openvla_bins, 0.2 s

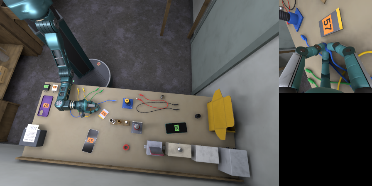R -324 111 1058, 73 18 65, -68 24 70, 7, tips 0 -10 153, 11 6 154, -11 6 154. Base. Camera 1072, 1 -30 -95

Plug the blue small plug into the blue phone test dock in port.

128 125 119 128 128 128 0 128 128 128 127 127 127 129 128 127 128 128 128
